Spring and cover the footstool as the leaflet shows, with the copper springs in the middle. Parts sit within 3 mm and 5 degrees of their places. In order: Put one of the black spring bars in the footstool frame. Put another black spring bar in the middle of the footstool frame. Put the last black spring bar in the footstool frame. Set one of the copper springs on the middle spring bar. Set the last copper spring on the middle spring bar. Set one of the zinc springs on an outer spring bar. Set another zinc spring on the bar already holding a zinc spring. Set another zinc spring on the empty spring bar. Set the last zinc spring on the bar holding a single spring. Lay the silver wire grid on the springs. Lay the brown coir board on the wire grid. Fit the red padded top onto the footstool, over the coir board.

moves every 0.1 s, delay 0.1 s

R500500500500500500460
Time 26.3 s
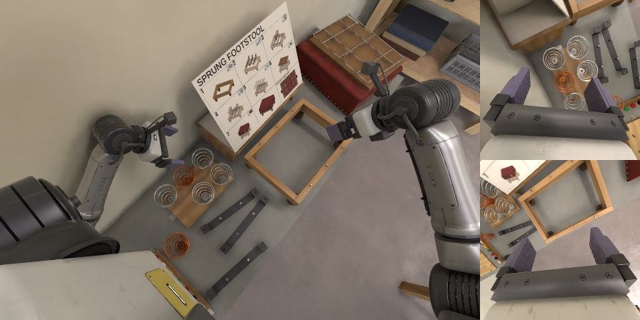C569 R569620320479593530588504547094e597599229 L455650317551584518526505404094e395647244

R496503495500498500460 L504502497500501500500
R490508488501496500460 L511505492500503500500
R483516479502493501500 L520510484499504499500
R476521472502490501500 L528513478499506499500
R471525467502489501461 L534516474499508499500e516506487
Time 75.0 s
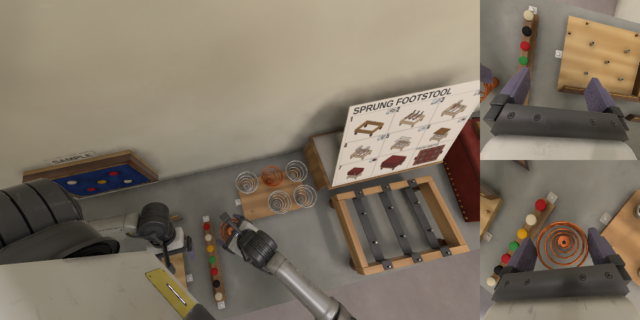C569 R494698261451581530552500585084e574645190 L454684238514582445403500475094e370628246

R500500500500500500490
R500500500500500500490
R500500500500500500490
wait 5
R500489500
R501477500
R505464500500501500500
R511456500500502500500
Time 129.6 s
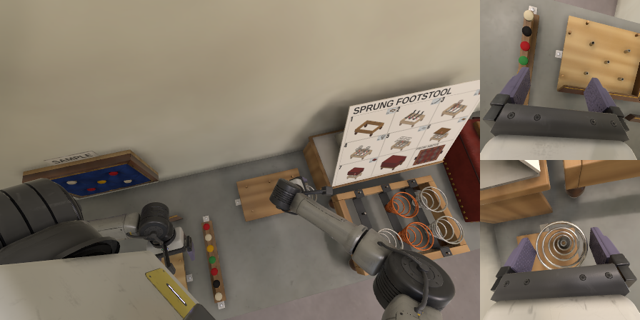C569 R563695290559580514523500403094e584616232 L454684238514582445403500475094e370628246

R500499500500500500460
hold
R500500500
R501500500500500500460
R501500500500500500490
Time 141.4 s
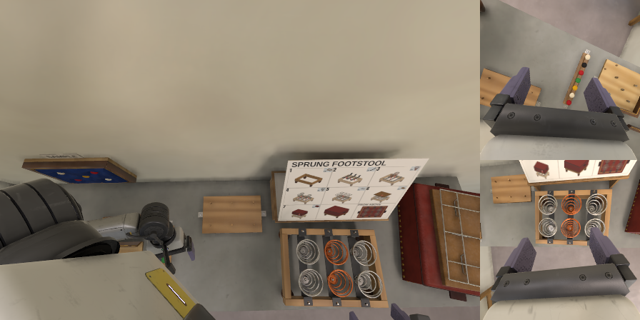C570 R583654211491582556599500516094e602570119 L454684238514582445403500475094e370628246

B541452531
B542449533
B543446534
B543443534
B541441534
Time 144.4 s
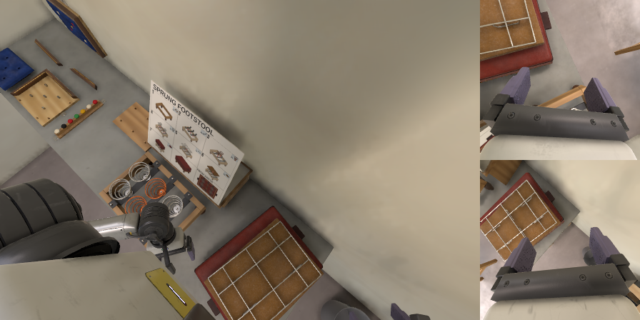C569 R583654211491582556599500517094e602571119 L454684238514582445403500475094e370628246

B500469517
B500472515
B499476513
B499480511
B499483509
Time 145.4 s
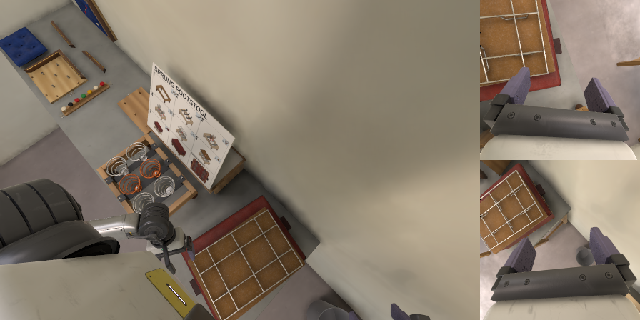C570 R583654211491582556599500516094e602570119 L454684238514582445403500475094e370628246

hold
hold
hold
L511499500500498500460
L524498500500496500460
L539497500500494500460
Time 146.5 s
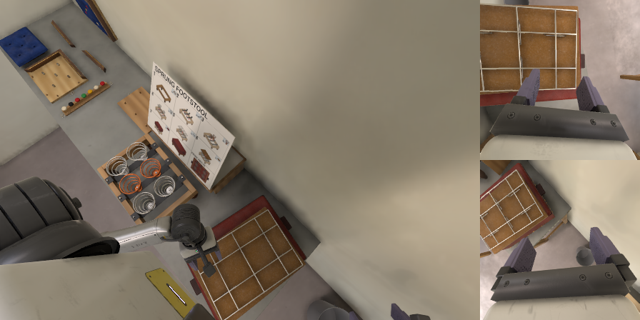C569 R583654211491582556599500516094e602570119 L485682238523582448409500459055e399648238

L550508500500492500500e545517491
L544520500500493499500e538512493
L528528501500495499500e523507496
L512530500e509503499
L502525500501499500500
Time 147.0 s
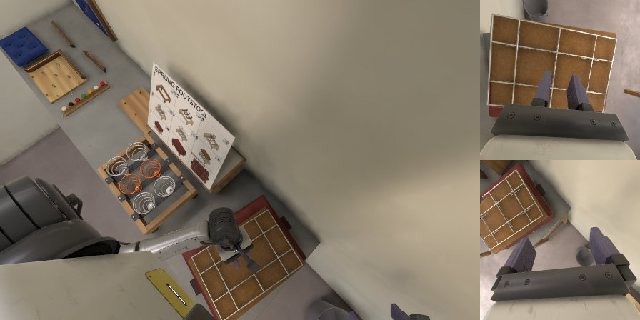C569 R583654211491582556599500516094e602570119 L507691238530582451414500449030e415654235

L500517501
L500508501
hold
L499500500
hold
hold
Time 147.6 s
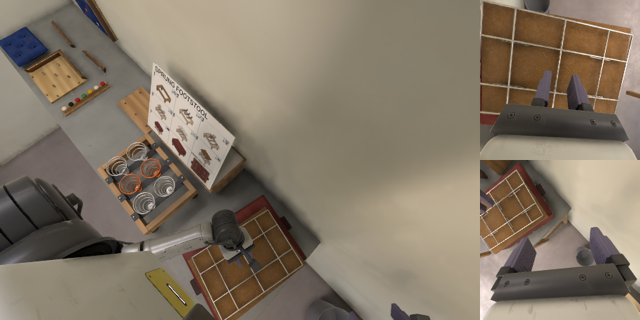C569 R583654211491582556599500516094e602571119 L507697238530582452415501448030e415654235

hold
L500509500
L500518501
L500523501e503501501
L500524501e504501500
L500519499
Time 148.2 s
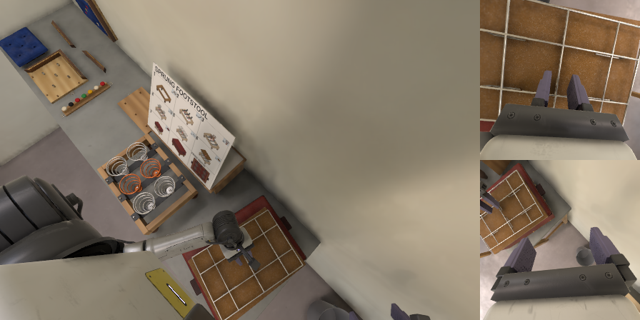C569 R583654211491582556599500516094e602570119 L507706238530582451414501448030e416654236

L500512500
L500506500
hold
hold
L500500500500500500470
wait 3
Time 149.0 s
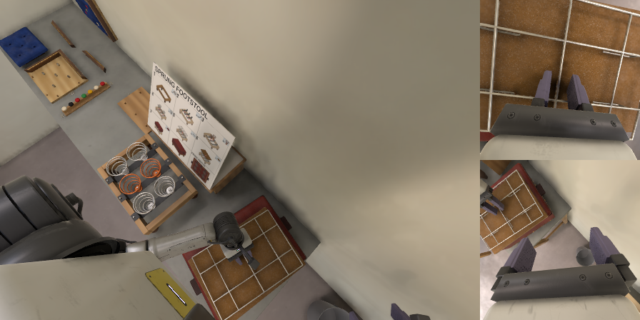C569 R583654211491582556599500516094e602570119 L507710238530582451414501448030e417654237

hold
hold
hold
hold
hold
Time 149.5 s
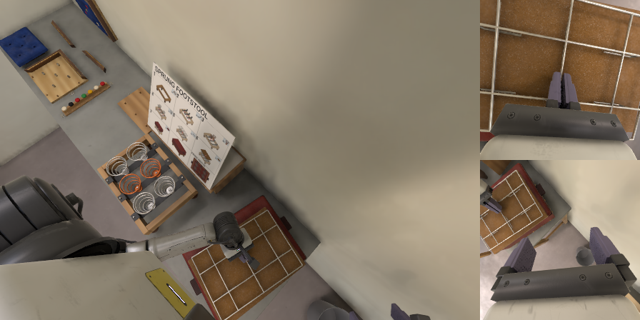C569 R583654211491582556599500516094e602571119 L507710238530582452415501448003e417654237

hold
L499490500
L497478501500499500500
L490467504500496500500e486494492
L480462507499492500500e476490488
L468470511499487500500e464484485
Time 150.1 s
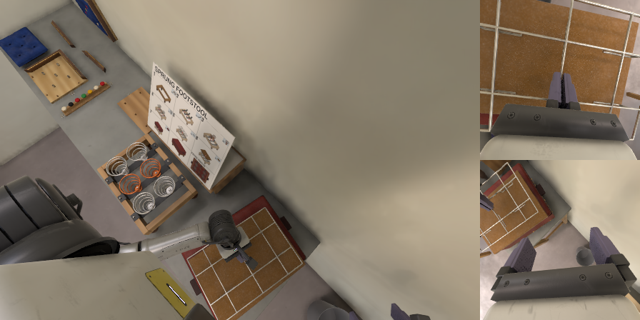C570 R583654211491582556599500516094e602571119 L502697240533582453418500443003e410652234

L458482515500484500500e456478483
L454491516500482500500e454473482
L454494516500482500500e456470482
L454495517500482500500e459468482
L454496517500482500500e463466483
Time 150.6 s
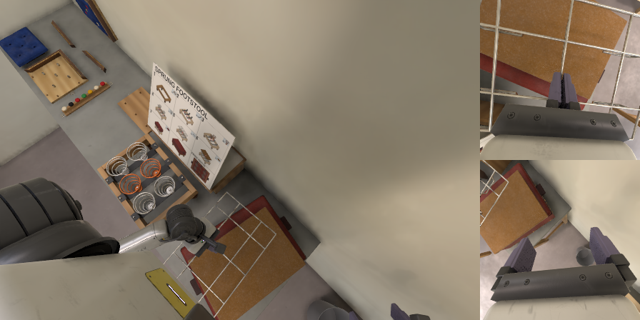C569 R583654211491582556599500517094e602571119 L478691248546582467441500419003e387637224

L455496518500482500500e467466484
L455496519500482500500e471466485
L456496520500482500500
L457496522500482500500
L459495524500482500500
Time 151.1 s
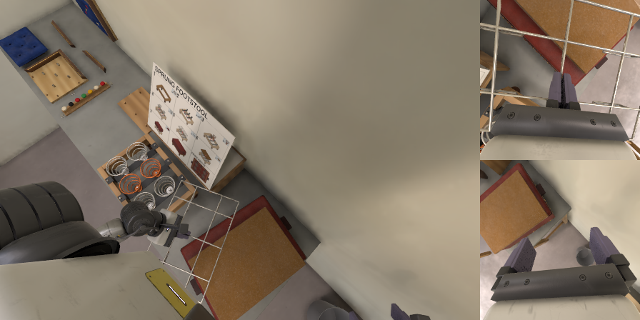C570 R583654211491582556599500516094e602570119 L454689259555582484472500404003e372619217

L461495524500482500500
L462496526500482500500
L463496527501482500500e495484491
L465496529501481500500
L466496530500481500500e505497488
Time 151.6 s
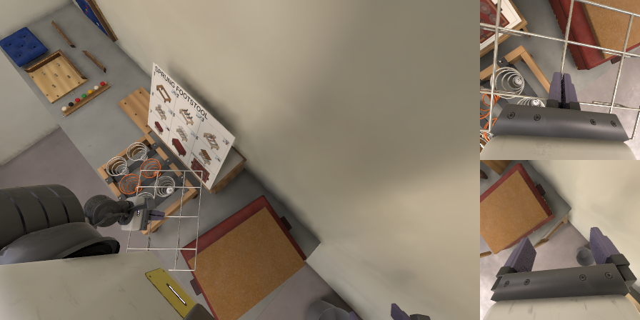C569 R583654211491582556599500516094e602570119 L433686273557582504507500400003e367608212

L468495533500482500500e518510481
L469495533500482500500e530522478
L470496533500482500500e537530481
L470496534500482500500e539535489
L470496535500481500500e531531499
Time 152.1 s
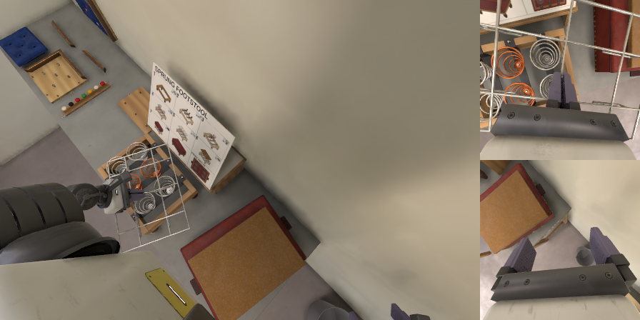C570 R583654211491582556599500516094e602571119 L416684291553582523540500408003e381620204

L470497535500481500500e516523509
L470502535500482501500
L471509533501483501500
L481521523501488500500
L491530511500494500500
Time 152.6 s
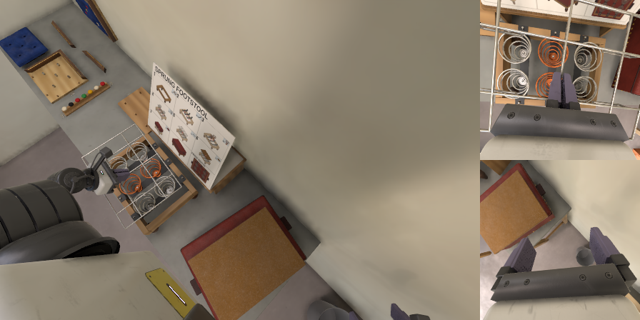C569 R583654211491582556599500516094e602571119 L401688308543582539567500426003e386630211

L498530504
L499523501
L500516500
L500512499
L501506500
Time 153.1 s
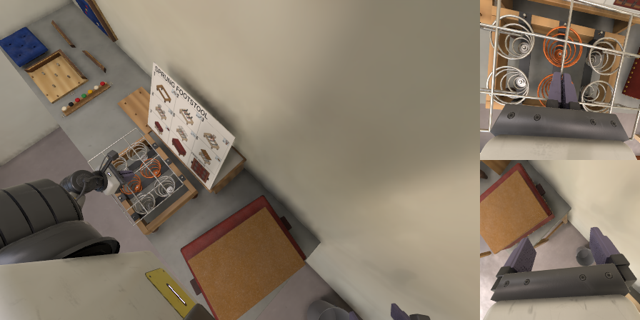C569 R583654211491582556599500516094e602571119 L400700309542582539568500427003e389634214

hold
hold
hold
L500506501
L501513501
L502514501e507507504
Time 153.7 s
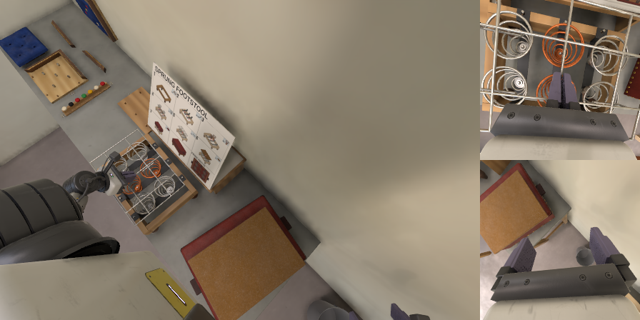C569 R583654211491582556599500516094e602571119 L400703309542582539568500426003e390635216

L501512500
L500510500
L499508500
L499504500
hold
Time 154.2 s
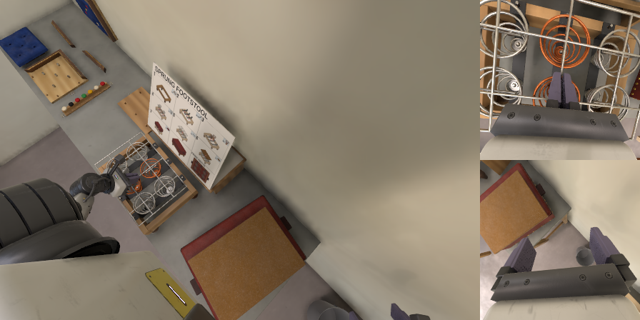C569 R583654211491582556599500516094e602571119 L401708309542582539568500426003e392637217

hold
L500501500500500500513
hold
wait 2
L500500500
hold
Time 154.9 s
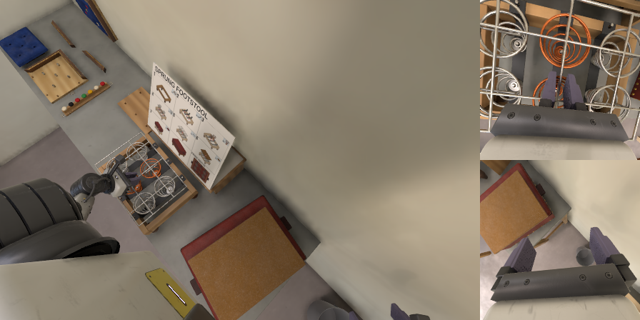C569 R583654211491582556599500516094e602571119 L401708309542582539568500426016e392637217

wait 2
R496503495498501502500 L500489500
R491507489496502504500 L501476499500500500540
R485511482493504506500 L506464496500502500540
R481513478491505508500 L515458493499505500540e493487486
R478515474490506510500 L529463487499510500540
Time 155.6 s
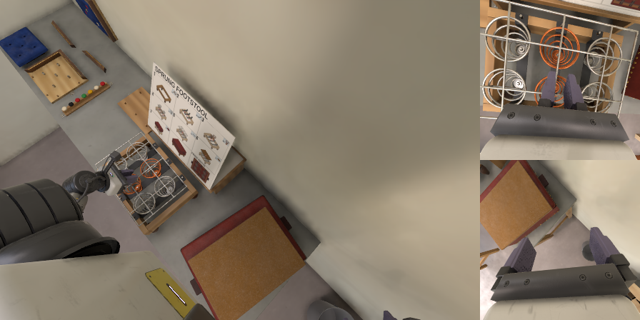C569 R577659204486586549599510511094e601571118 L404694308543582537565500424027e389632212

R475515472489507512500 L541473480498514500540
R473514471488507512500 L548482476498516500540
R472512472487507512500 L550488475498516500540
R472511473487507512500 L552490475498517500540e506501495
R473509473488507512500 L551490475498517500500e506504498
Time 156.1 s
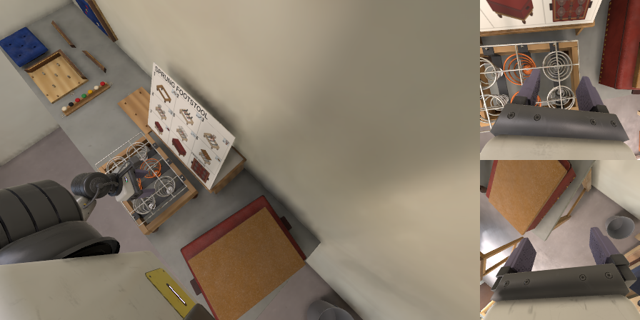C569 R562666189472591532595532493094e600571117 L429684296550584521541498409072e389630207

R473507474488507512500 L551490475498517501500e506506501
R472506476488507511500 L550490475498517501500e507508504
R472505478488508511500 L550490475498517501500e509510507
R473504479488508511500 L550491475498517501500e511513509
R473502479488507512500 L550491475498517501500e514515511
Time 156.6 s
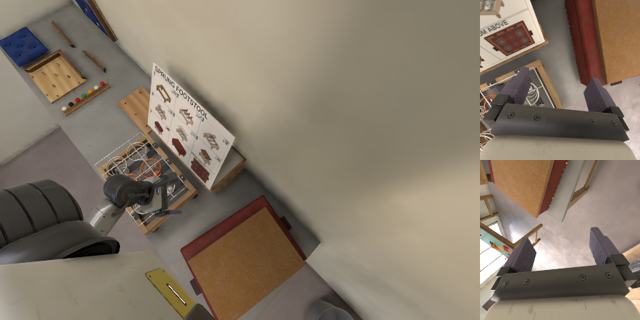C569 R548669176456588517583547471094e601573118 L456679282552586502511495401094e394634209

R473501480488508512500 L550490475498517501500e517518514
R473501482488508511500e501508502 L549490476498517501500e521520516
R472500483487508511500 L549490475498517501500e525522517
R470499482486509512500 L549489476498517501500e529522518
R472498485487509511500 L549490476498517502500e532522521
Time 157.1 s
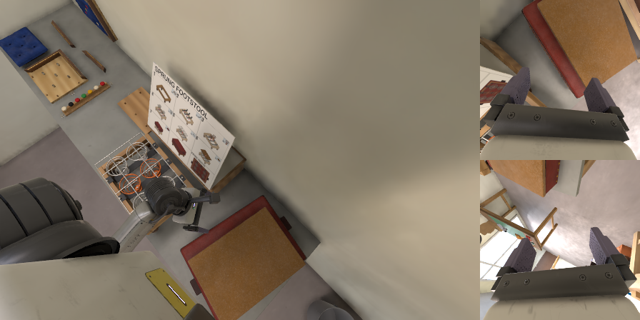C569 R533669166440580505566553447094e602577119 L483673269547587483479492402094e406645217

R474497488488508510500 L550490476498517502500e526522535
R474497489488508510500 L549490476499517501500e521523551
R473497490488509510500 L547490476499517502500e525522559
R474496491488509510500 L548490476499516502500e535518560
R475495493487509510500e499514504 L550490476499516502500e544513559
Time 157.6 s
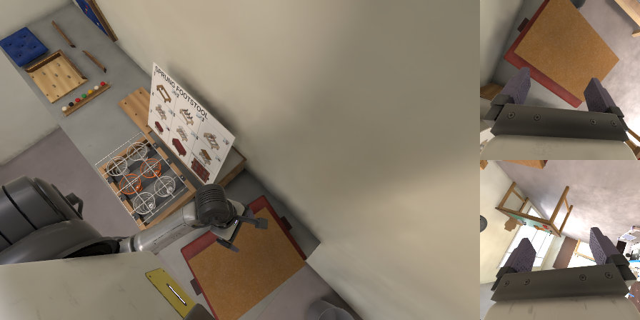C569 R518667160426568499546549426094e603584123 L510668255536588469450489414094e422656243

R475495494487509510500 L548490476498517502500e551508555
R475495495488509510500 L548490476498517502500e557502552
R476495497488509510500 L549490476499517502500e561495549
R477494499488509509500 L549493477499517502500e563489544
R476494500487509509500 L549498477499516502500e563483539
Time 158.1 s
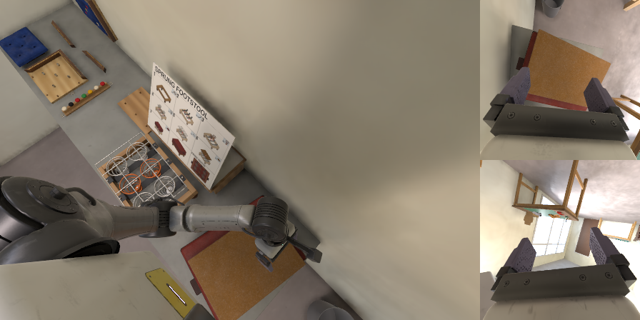C569 R505665157415553499524536410094e602592126 L536663242520589459426486434094e453656270

R477494500487510509500 L546511478499515502500e555480532
R477494502488510509500 L540524481499513501500e544483514
R478494503488509509500 L529538486499509501500e525492498
R478494504487509509500 L517545491499506500500e511498492
R478494506487510509500 L508544496e501501492
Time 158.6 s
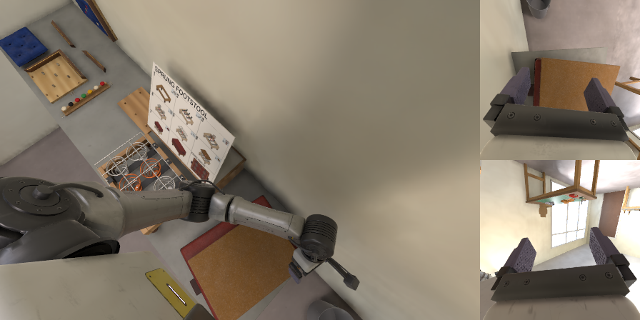C570 R493661159408538504502514401094e600602129 L554678234508590457414484451094e473649277

R479494507487510509500e490517499 L503537499e497503493
R481495507487509508500e489516497 L501526500
R481495508487509508500 L500517500
R482495511488510508500
R482495511488510508500 L500503500
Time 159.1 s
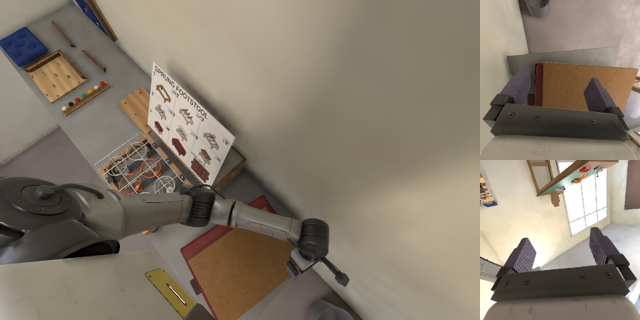C569 R482658163404525513483489402094e594611129 L554690234508589456414484451094e472650274

R483495511487510508500
R485496511488509508500 L500500500
R492498507493506505500
R497499503
hold
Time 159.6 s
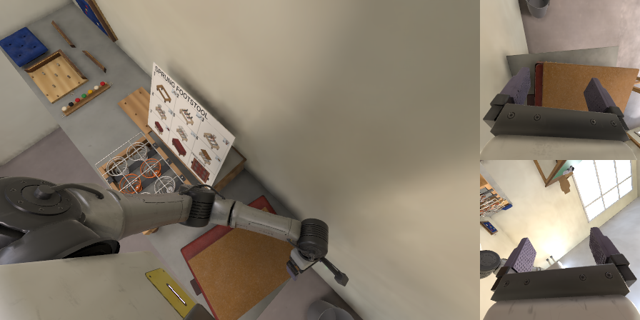C569 R476657167404518522473471408094e589617128 L554691233508589456414484451094e472650274

R500500500500500500500
hold
R500499501499500501500
R495498506494504504500
R489497511490508506500
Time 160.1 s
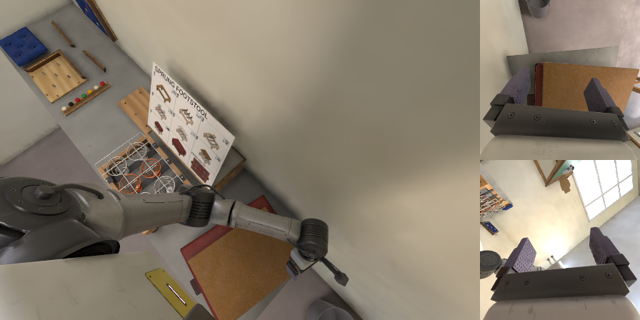C569 R475657168404516524472467410094e588617128 L555691234508589456414484451094e471650274

R486497513487509508500
R487497515487510508500
R488498515487510508500
R489498515487510508500
R491499516487510508500
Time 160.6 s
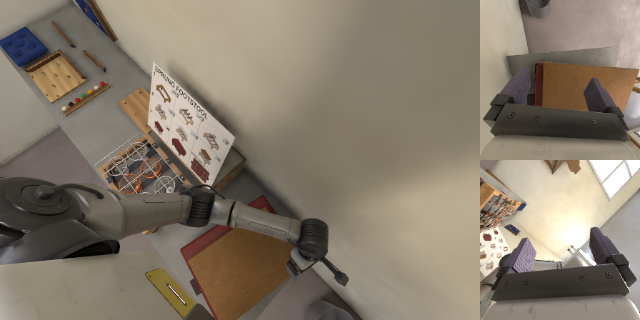C569 R468655176408510538464442427094e579623124 L554691233508589456414484451094e472650274

R492499516487510509500
R492500516487510509500
R493500516487510508500
R494501517487510508500
R495501516487509508500
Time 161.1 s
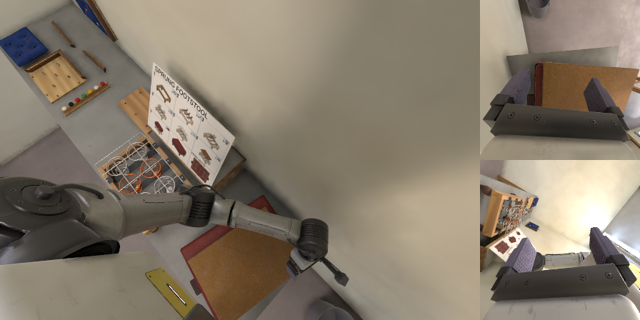C569 R464655185415507552464421451094e568626118 L555691234508589456414484451094e472650274

R496502516487510508500
R497503516487510508500
R497503515487510509500
R499504515488510509500
R500505515488510508500
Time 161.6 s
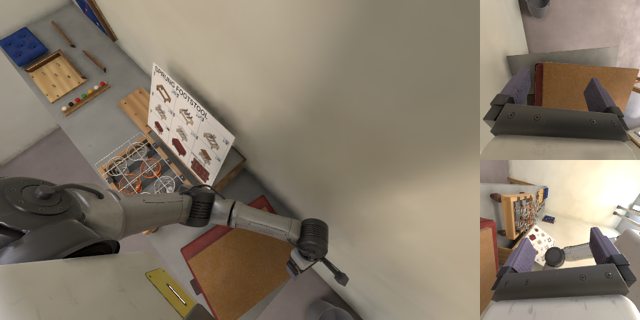C569 R462657194425508565472407479094e556628113 L555691234508589456414484451094e472650274

R500506515487510508500
R501506514487510508500
R502506513487510509500
R503507512488510509500
R504508512488510508500
